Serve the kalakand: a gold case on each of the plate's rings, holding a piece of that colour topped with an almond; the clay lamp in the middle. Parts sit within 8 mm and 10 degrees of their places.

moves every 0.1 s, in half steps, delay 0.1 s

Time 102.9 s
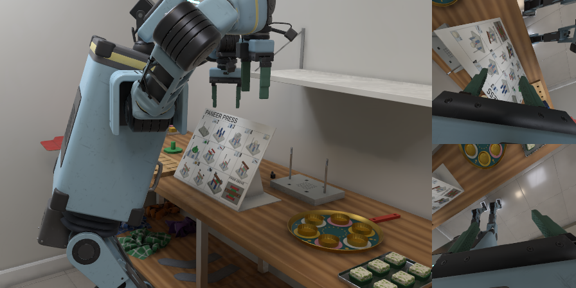C514 R525538540501600500530500405110e487502475 L510566649500600500400500510067e477527717

B502538506
B503538505
B503539505
B503539506
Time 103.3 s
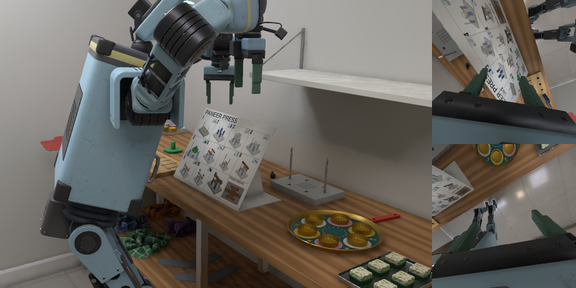C514 R521537559501600500531500405110e485502493 L505566667500600500400500508067e471527734

B503540506
B503540506
B503539506
B503539506
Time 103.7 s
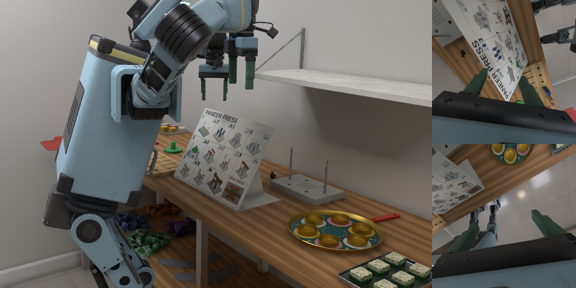C514 R518537578501600500533500406110e483502511 L499566686500600500400500506067e464527752

B502539505
B502539505
B503539506
B503538506
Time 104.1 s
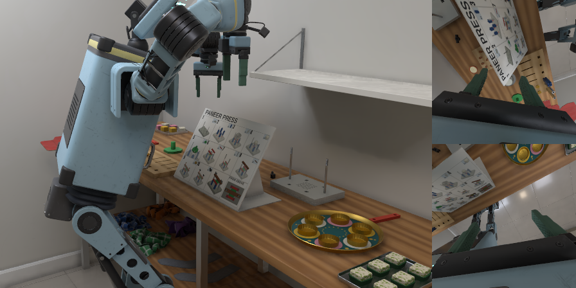C514 R514537596501600500535500406110e480502529 L493566703500600500400500504067e457527770

B503537505
B503536505
B502535505
B502534505
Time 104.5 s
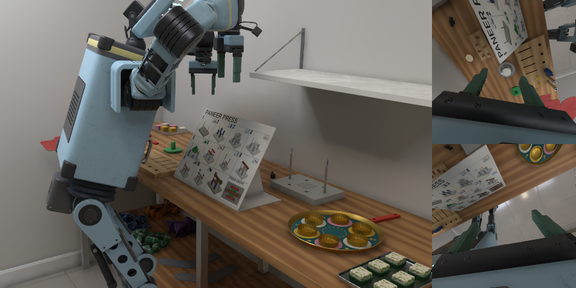C514 R510537613501600500536500407110e478502545 L488566720500600500400500503067e450527786

B502532505
B502531505
B502530504
B503529504
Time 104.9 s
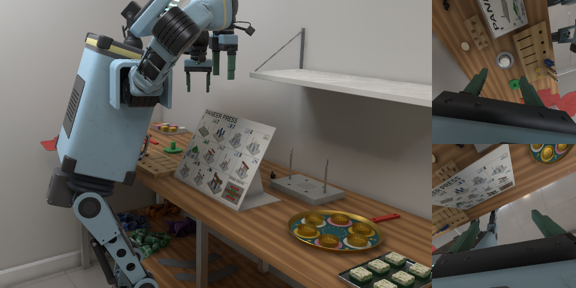C514 R507537628501600500538500407110e475502559 L483566734500600500400500501067e444527800

B502527504
B502525504
B502523503
B502521503
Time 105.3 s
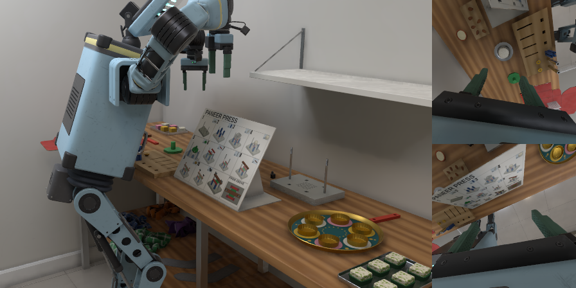C514 R504537640501600500539500408110e473502571 L479566746500600500400500500067e439527811

B501519503
B501517503
B501515502
B501513502
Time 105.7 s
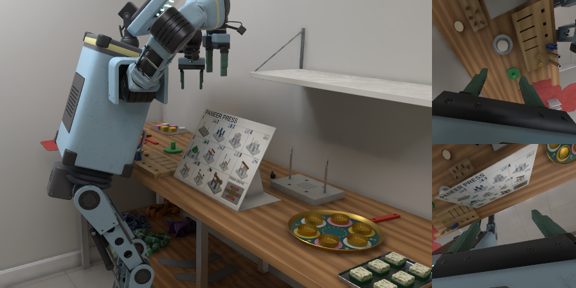C514 R501537648501600500539500408110e471502579 L475566754500600500400500499067e436527818

B501511501
B501508501
B500506501
hold
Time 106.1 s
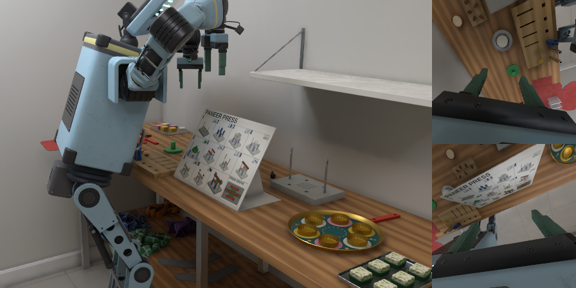C514 R500537652501600500540500408110e470502583 L474566758500600500400500499067e434527822

B500501500
hold
hold
hold
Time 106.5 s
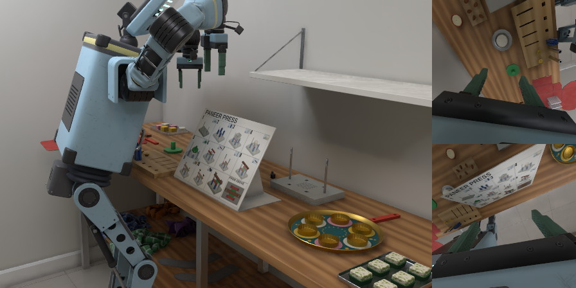C514 R500537652501600500540500408110e470502583 L474566758500600500400500499067e434527822

hold
L500506513500498500497
L503514530500496500500
L506526559499494502497
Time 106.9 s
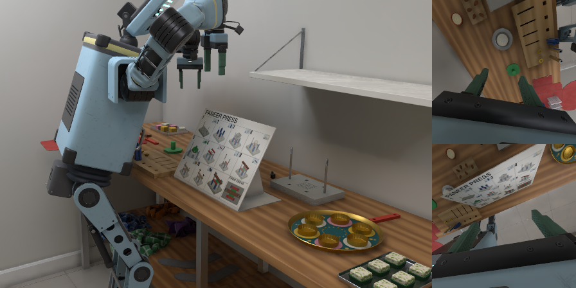C514 R500537652501600500540500408110e470502583 L474568761500600500400500497064e432529824

L509536583500492500500
L508546599500488500497
L508548606500488500500e434536542
L506548607500488500497e434532536
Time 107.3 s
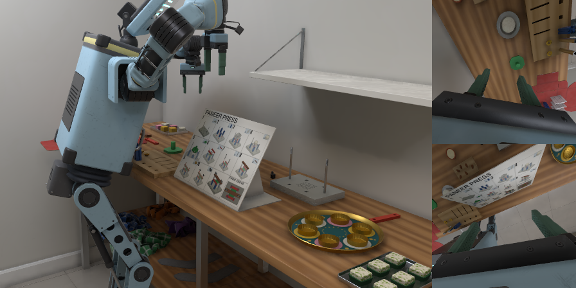C514 R500537652501600500540500408110e470502583 L476578785500600500401500489055e420537833

L503550608500486500500e436530530
L499550607500486500497e438526524
L497550608501488498500
L491550608503488499497
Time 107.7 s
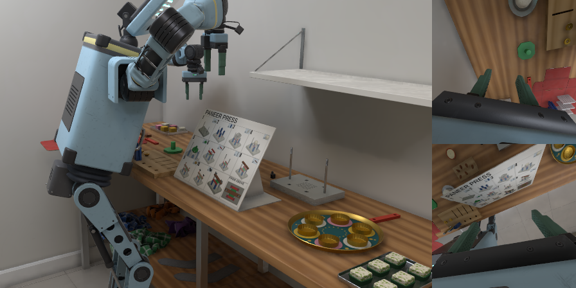C514 R500537652501600500540500408110e470502583 L476588806500600499402500480052e406543839

L485552606502486501500
L481550605500486500497
L475550603500488500500
L469552603500488500497
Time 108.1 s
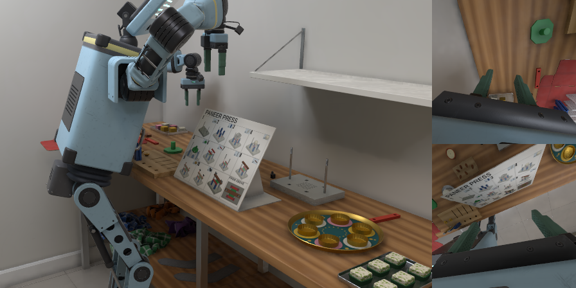C514 R500537652501600500540500408110e470502583 L471600830499600500405499470046e395549841

L464552600501486498500e455508504
L458552598501486498500
L456548597501488498500
L452550598500488500500
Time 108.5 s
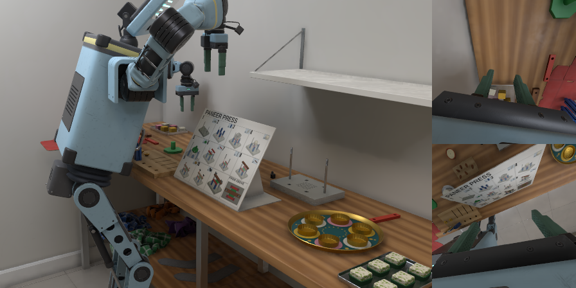C514 R500537652501600500540500408110e470502583 L460613855500600499408500460043e385551842

L449550593502486501500
L445552592502486501500
L444552589500488500500
L449554580500490500500
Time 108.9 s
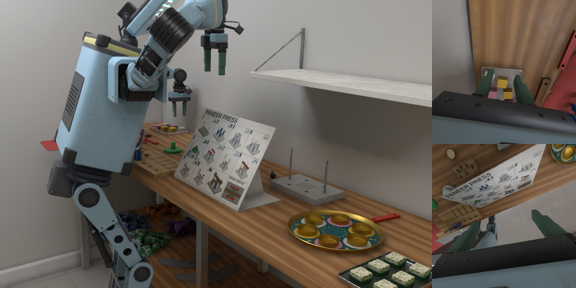C514 R500537652501600500540500408110e470502583 L449623872500600499412499452043e380554841

L457556570501490498500
L473548544
L488534519502498501500e508502501
L496516505
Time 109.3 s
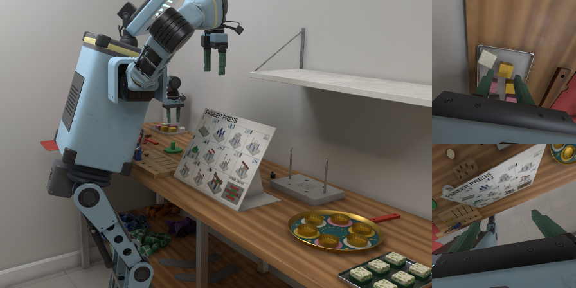C514 R500537652501600500540500408110e470502583 L442633883500600500414500448043e381556841

L499502502
L500500500
hold
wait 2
L497510497500504500500
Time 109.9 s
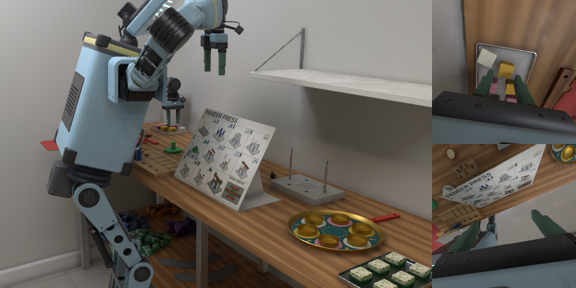C514 R500537652501600500540500408110e470502583 L442634883500600500415500448043e381556841

L496520494500506500500
L496528494498506499500
L501530498
L500524500
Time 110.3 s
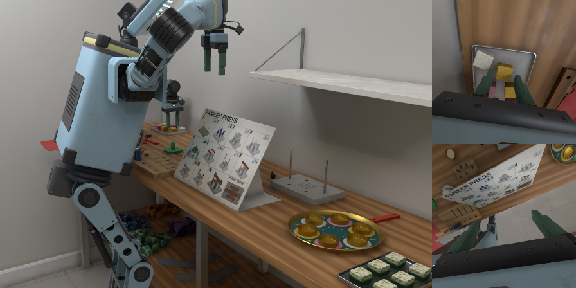C514 R500537652501600500540500408110e470502583 L442638882500600500413500451043e382558841

L500514500
L500508500
L500506500500500500497
L500502500500500500496
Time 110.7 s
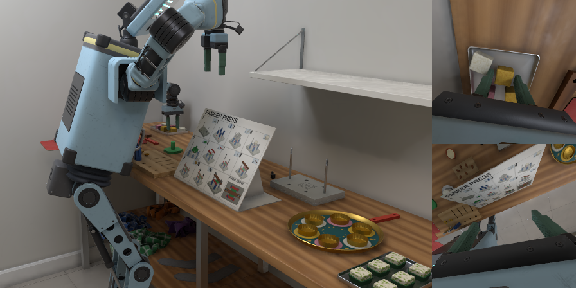C514 R500537652501600500540500408110e470502583 L442641882500600500413500451041e382559841

hold
L500500500500500500497
hold
L500500500500500500497
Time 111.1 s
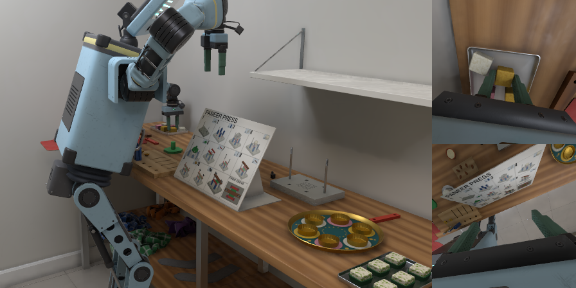C514 R500537652501600500540500408110e470502583 L442641882500600500413500452036e382559841

hold
hold
L500496500
L500484500
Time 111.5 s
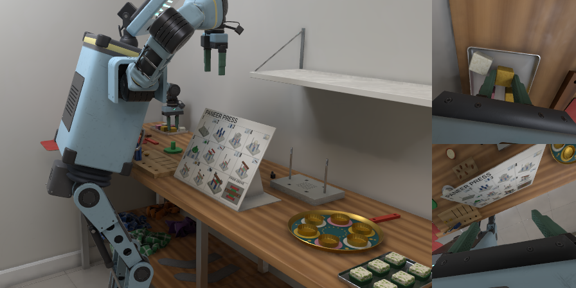C514 R500537652501600500540500408110e470502583 L442641882500600500413500452033e382559841

L501466496
L510440482
L522420465502498501500
L538420441
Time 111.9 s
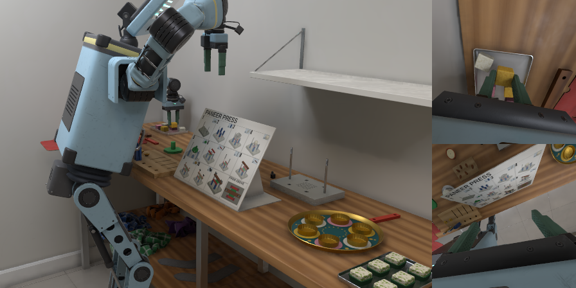C514 R500537652501600500540500408110e470502583 L445627877500600500413500451033e379555841

L550428423500498500500
L555434413499498502500
L553440408499496502500e525482502
L549442405
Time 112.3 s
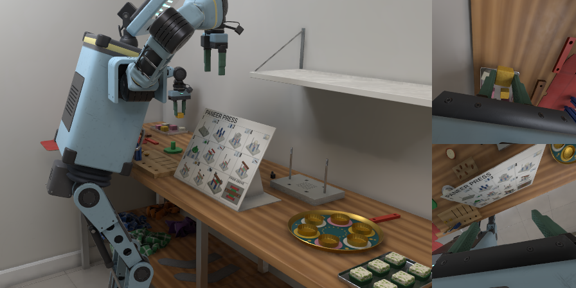C514 R500537652501600500540500408110e470502583 L456614860500600500414500449033e381552842

L546442403498496499500
L541442400
L534440400500496500500
L526440399
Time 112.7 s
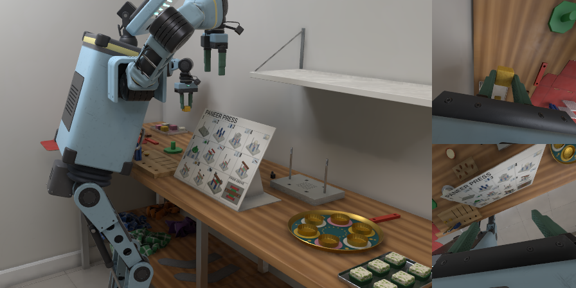C514 R500537652501600500540500408110e470501583 L466600835500600500416501446033e388549842

L518440397500496500500e539476498
L511440394
L502440394499496502500
L496440394
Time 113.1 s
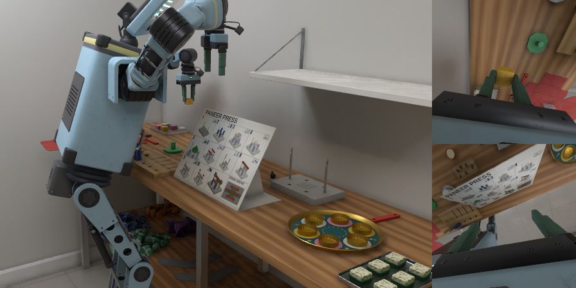C514 R500537652501600500540500408110e470502583 L468588814500600501417501444033e397544841

L492444394498496499500
L487444395498496499500e544464487
L483444396
L481446402499498502500
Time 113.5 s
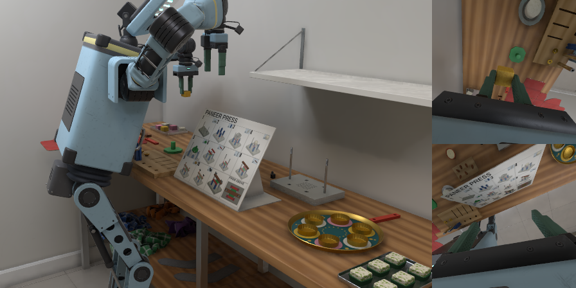C514 R500537652501600500540500408110e470501583 L465573788500600500418501442033e407537838

L482454412499496502500
L485466434
L492480460
L497490482
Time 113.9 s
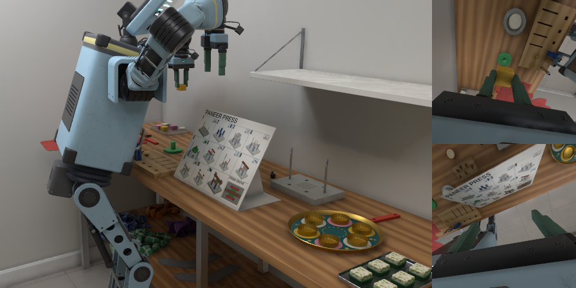C514 R500537652501600500540500408110e470502583 L463567775500600500419500441033e416531834

L499496496
L500500500
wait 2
B500499500
B500497500
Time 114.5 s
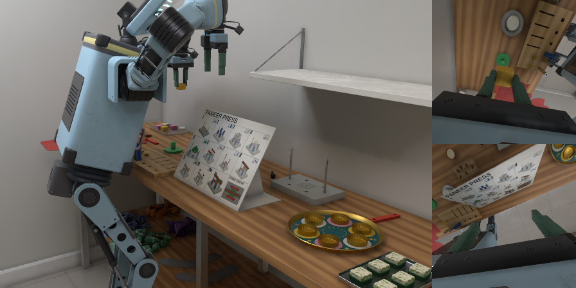C514 R500537652501600500540500408110e470502583 L463566775500600500419500441033e416531834

B500494499
B499492498
B499490498
B499487498
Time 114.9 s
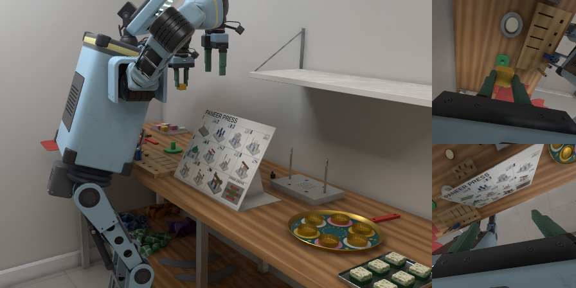C514 R501537648501600500539500408110e471502579 L464567772500600500419500441033e418531830

B499485498
B499483498
B498481497
B498480497
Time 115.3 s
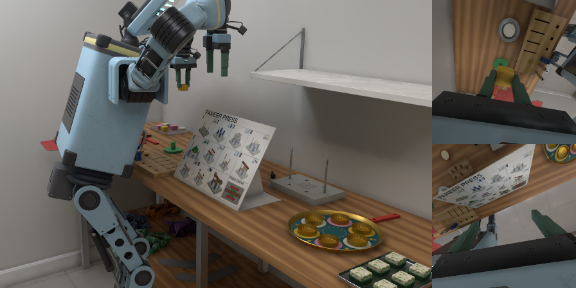C514 R503537641501600500539500408110e473502572 L467567764500600500419500442033e421531823

B498478497
B498475496
B498473496
B498472496
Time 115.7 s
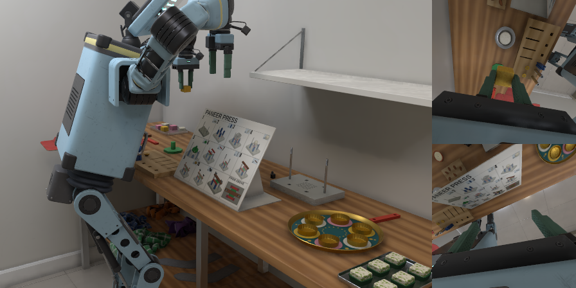C514 R506537631501600500538499407110e475502561 L471567755500600500418500443033e426531813

B498470496
B498469495
B497468495
B497466495
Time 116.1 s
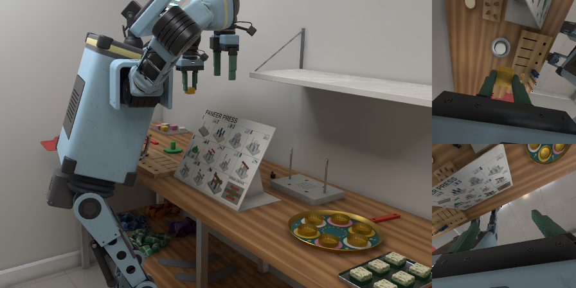C514 R510537615501600500536500407110e477502547 L477567740500600500417500444033e432531800

B497465495
B497464494
B497463494
B497463494
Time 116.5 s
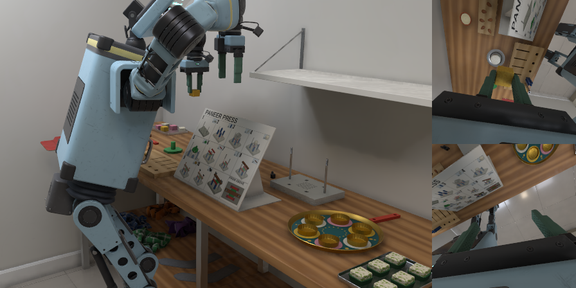C514 R513537600501600500535500406110e480502531 L482567725500600500416500445033e439531784

B497462494
B497461494
B497460494
B497460494
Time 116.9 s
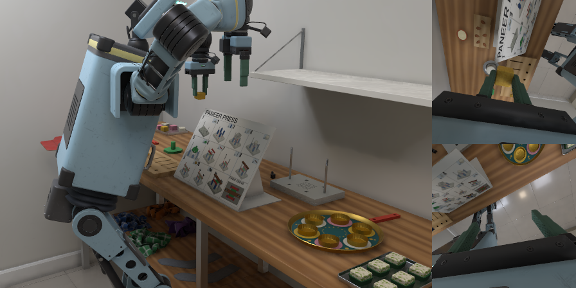C514 R517537582501600500533500406110e482502513 L488567708500600500415500447033e446531767

B497460494
B497460494
B497460494
B496461494
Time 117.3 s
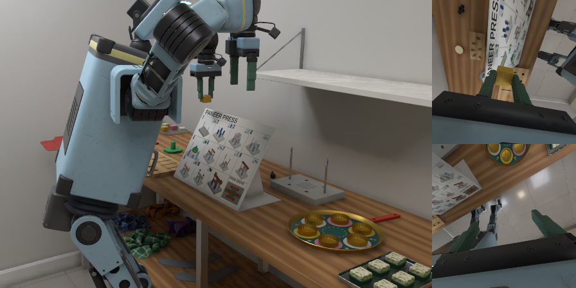C514 R520537563501600500532500405110e485502495 L494567689500600500414500448033e453531749

B496461494
B497462494
B497462495
B497463495
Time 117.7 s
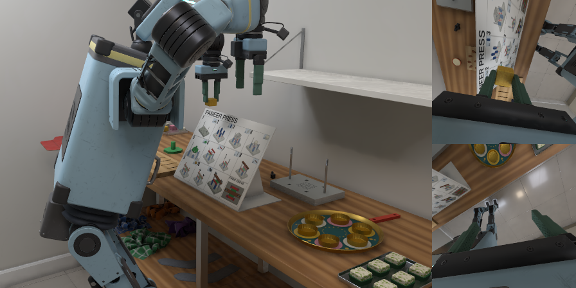C514 R523537545501600500530500405110e486502477 L499566671500600500413500450033e460531732

B497464495
B497465494
B498466494
B498467495
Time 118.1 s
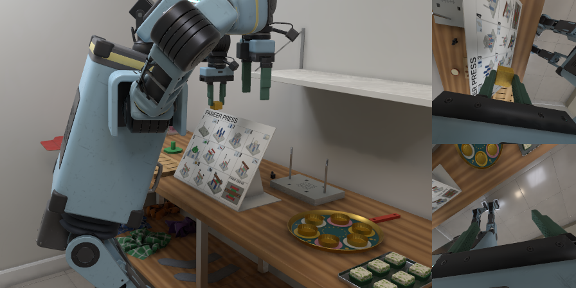C514 R526537525501600500528500404110e488502461 L504566652500600500412500452033e465531716

B498469496
B497470496
B497472496
B498473496
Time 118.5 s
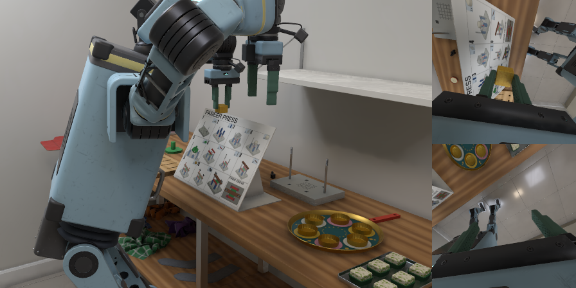C514 R528537513501600500527500404110e489502447 L508567640500600500412500453033e470531703

B498475496
B498477496
B499479497
B499481497
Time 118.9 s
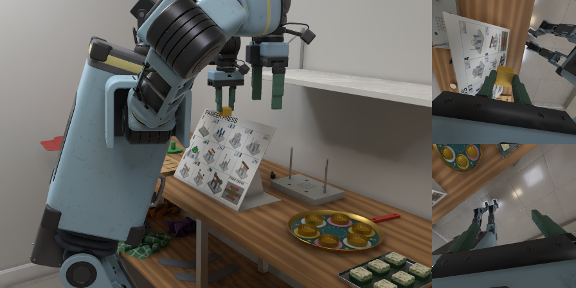C514 R530537500501600500526500403110e490502436 L511566627500600500411500454033e473531692

B498483497
B499485498
B499488498
B499490498
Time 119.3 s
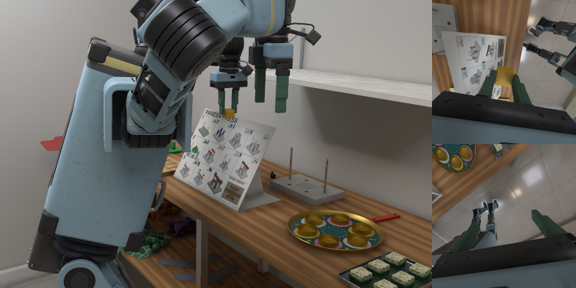C514 R530537493501600500525500403110e490502429 L512566620500600500411500454033e475531685

B499492499
B500494499
B500496499
hold
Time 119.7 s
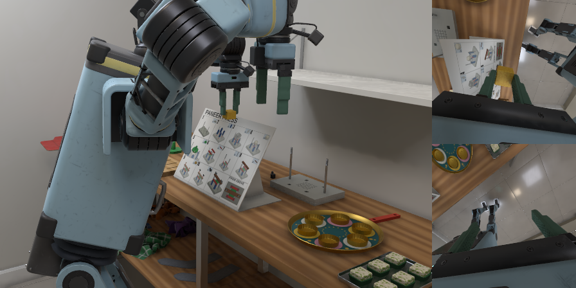C514 R531537490501600500525500403110e490502426 L513566617500600500411500455033e477531682

hold
hold
L509510492
L523524482500498500500
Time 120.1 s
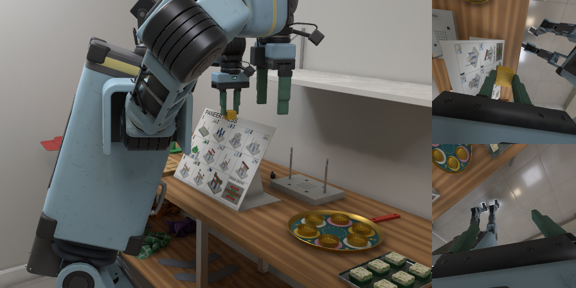C514 R531537490501600500525500403110e490502426 L513567617500600500411500455033e477531682

L541542465
L557560453500496500500
L566572444500494500500
L571576441501494498500
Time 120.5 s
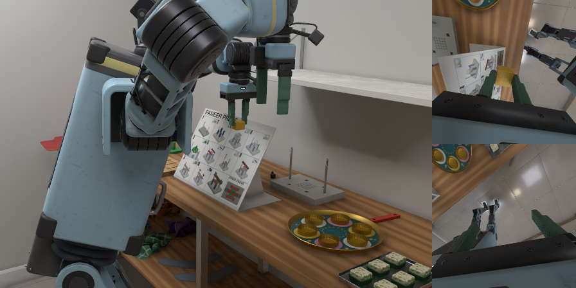C514 R531537490501600500525500403110e490502426 L523578609499600500412499452033e489536674

L575578438499496497500e563532440
L573578437498496499500e557532439
L575578438498494499500e555536434
L575578438499494497500
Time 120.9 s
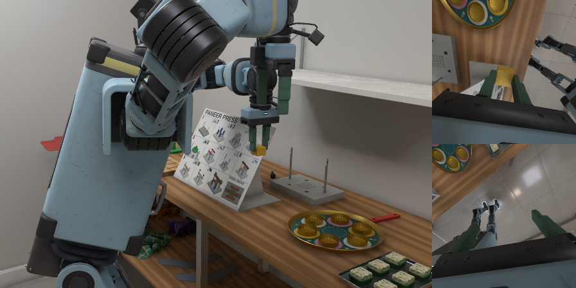C514 R531537490501600500525500403110e490501426 L541597594499600500414499449033e502544660

L575580438501494498500
L575580438500494500500
L575580438498496499500
L574582440499496497500
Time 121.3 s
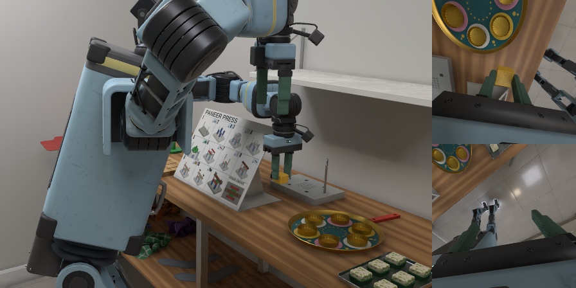C514 R531537490501600500525500403110e490502426 L556613582499600500416499446033e512554642

L566578445499494497500
L555574453e515536414
L537560470501498498500e507526437
L519540485
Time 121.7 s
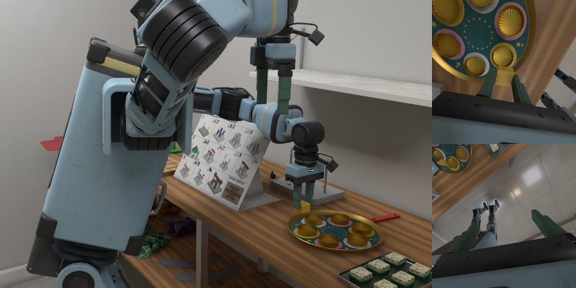C514 R531537489501600500525500403110e490501426 L569631570500600500418500443033e516562624

L508520496
L503504499
hold
hold
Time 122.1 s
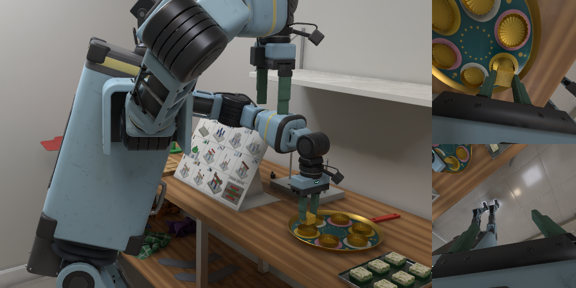C514 R531537490501600500525500403110e490501426 L570633570500600500418500443033e516564623

L499510502
L499520502
L499524502
L500522500
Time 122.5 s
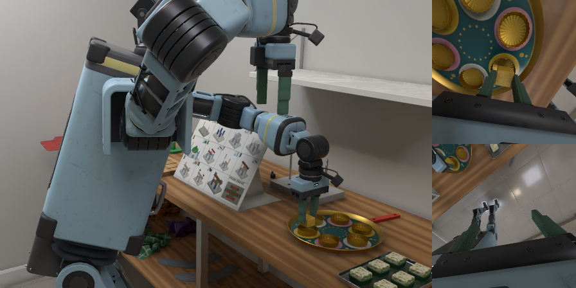C514 R531537490501600500525500403110e490501426 L570637570500600500418500443033e515566622

L500520500
L500516500
L500508500
hold
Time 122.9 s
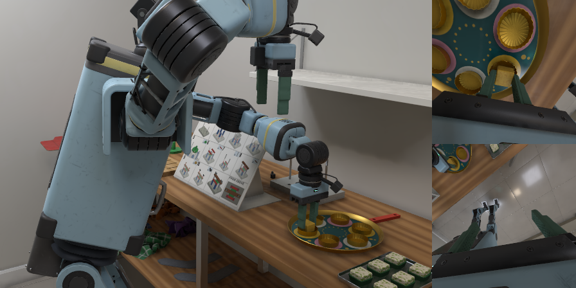C514 R531537490501600500525500403110e490501426 L570640570500600500418500443033e515567621

hold
L500500500500500500509
hold
hold
hold
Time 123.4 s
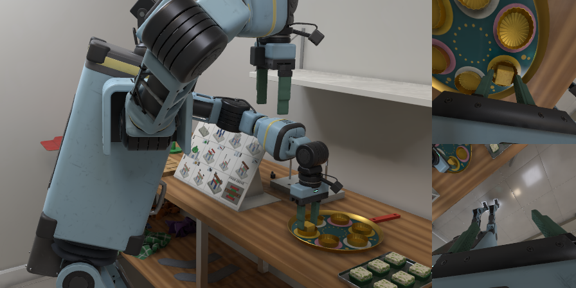C514 R531537490501600500525500403110e490501426 L570640570500600500418500443042e515567621

L500492500
L500480500
L492456504
L480428510
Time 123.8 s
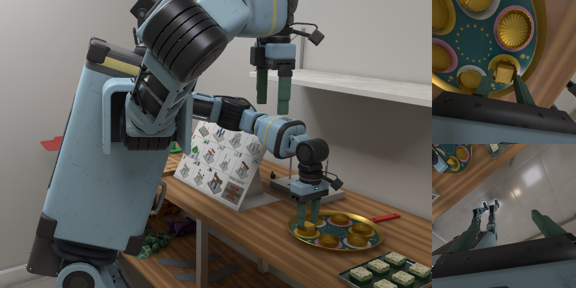C514 R531538490501600500525500403110e490502426 L569635570500600500418500443042e515565623

L466410521e498446560
L452406531e492442571
L440406537499502502500e484446575
L433408539e478450575
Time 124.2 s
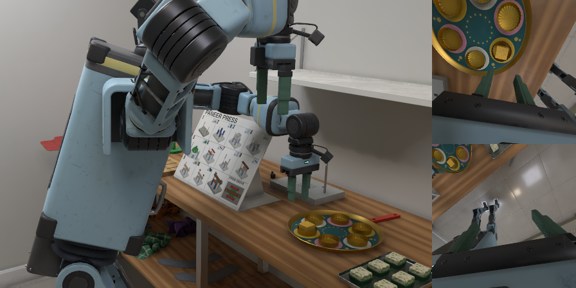C514 R531537490501600500525500403110e490502426 L558613577500600500417500443042e513553638

L432410541500502500500e476452570
L430412543e470454566
L430414543501502503500e468454559
L430412541501504503500
